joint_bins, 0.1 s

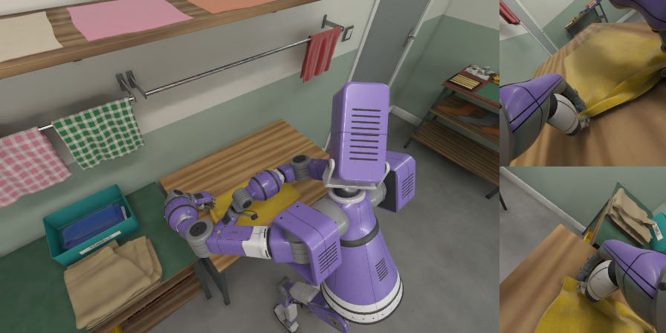R joints 87 -10 -93 75 65 -52 -4, 357 260 15, 0 -8 -100, 0 100 -8, 0, tips 15 45 121, 21 60 125, 4 57 124, -13 56 122. L joints 90 46 -85 52 133 -70 -101, 533 259 15, 0 -15 -99, 0 99 -15, 0, tips 16 -44 121, 20 -59 124, 4 -58 123, -13 -58 122. Torso joints 436. Base. Camera -79 496 1052, 52 -41 -75, -60 -80 2

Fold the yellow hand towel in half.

128 128 128 128 128 128 128 0 128 129 127 128 127 127 129 127 128 128 128 128 128 128 128 128 128 128 128 0 128 127 128 128 128 128 128 130 128 128 128 128 128 128 128 128
